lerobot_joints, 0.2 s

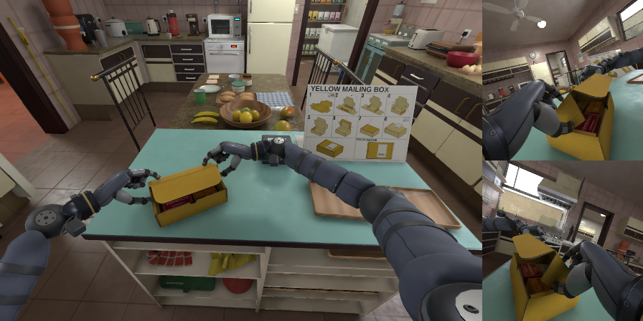R joints 54 39 -56 72 143 -50 -65, 610 -93 104, -1 76 -65, 44 59 68, 28, tips 14 17 124, 16 76 125, 6 44 72, -10 41 64, -22 39 58. L joints 29 34 -25 95 101 -42 -35, 584 90 104, 19 -73 -65, -58 45 -67, 32, tips 16 -15 124, 15 -79 125, 6 -44 74, -10 -40 66, -22 -39 59. Torso joints 654. Base. Head -19 40. Camera 130 -27 536, 73 -25 -64, -32 -95 0
{"right_j1.pos": 54.0, "right_j2.pos": 39.2, "right_j3.pos": -56.4, "right_j4.pos": 72.2, "right_j5.pos": 143.4, "right_j6.pos": -50.3, "right_j7.pos": -65.2, "right_grip.pos": 29, "right_thumb_x.pos": 14.3, "right_thumb_y.pos": 17.2, "right_thumb_z.pos": 123.8, "right_index_x.pos": 15.5, "right_index_y.pos": 76.3, "right_index_z.pos": 125.3, "right_middle_x.pos": 6.4, "right_middle_y.pos": 43.8, "right_middle_z.pos": 72.4, "right_ring_x.pos": -9.5, "right_ring_y.pos": 40.5, "right_ring_z.pos": 64.2, "right_little_x.pos": -21.6, "right_little_y.pos": 39.4, "right_little_z.pos": 57.9, "left_j1.pos": 28.8, "left_j2.pos": 33.6, "left_j3.pos": -24.9, "left_j4.pos": 95.1, "left_j5.pos": 100.6, "left_j6.pos": -42.2, "left_j7.pos": -34.6, "left_grip.pos": 33, "left_thumb_x.pos": 15.6, "left_thumb_y.pos": -15.0, "left_thumb_z.pos": 124.5, "left_index_x.pos": 14.8, "left_index_y.pos": -79.5, "left_index_z.pos": 125.1, "left_middle_x.pos": 6.0, "left_middle_y.pos": -43.7, "left_middle_z.pos": 74.4, "left_ring_x.pos": -9.7, "left_ring_y.pos": -40.2, "left_ring_z.pos": 66.0, "left_little_x.pos": -21.6, "left_little_y.pos": -39.3, "left_little_z.pos": 59.5, "t1.pos": 654.0, "forward.pos": 0.0, "left.pos": 0.0, "turn_left.pos": 0.0, "pan.pos": -18.7, "tilt.pos": 39.9}

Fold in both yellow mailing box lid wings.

{"right_j1.pos": 49.9, "right_j2.pos": 36.9, "right_j3.pos": -51.1, "right_j4.pos": 69.6, "right_j5.pos": 142.4, "right_j6.pos": -53.5, "right_j7.pos": -68.6, "right_grip.pos": 30, "right_thumb_x.pos": 15.0, "right_thumb_y.pos": 16.7, "right_thumb_z.pos": 124.2, "right_index_x.pos": 15.6, "right_index_y.pos": 75.5, "right_index_z.pos": 125.2, "right_middle_x.pos": 6.4, "right_middle_y.pos": 43.8, "right_middle_z.pos": 72.5, "right_ring_x.pos": -9.6, "right_ring_y.pos": 40.6, "right_ring_z.pos": 63.7, "right_little_x.pos": -21.4, "right_little_y.pos": 39.4, "right_little_z.pos": 58.0, "left_j1.pos": 26.3, "left_j2.pos": 31.6, "left_j3.pos": -22.5, "left_j4.pos": 92.6, "left_j5.pos": 105.1, "left_j6.pos": -43.6, "left_j7.pos": -42.7, "left_grip.pos": 35, "left_thumb_x.pos": 15.6, "left_thumb_y.pos": -13.0, "left_thumb_z.pos": 124.5, "left_index_x.pos": 14.4, "left_index_y.pos": -79.1, "left_index_z.pos": 125.2, "left_middle_x.pos": 5.9, "left_middle_y.pos": -43.7, "left_middle_z.pos": 73.9, "left_ring_x.pos": -9.9, "left_ring_y.pos": -40.3, "left_ring_z.pos": 65.5, "left_little_x.pos": -21.3, "left_little_y.pos": -38.9, "left_little_z.pos": 59.5, "t1.pos": 655.0, "forward.pos": 0.0, "left.pos": 0.0, "turn_left.pos": 0.0, "pan.pos": -18.7, "tilt.pos": 39.9}
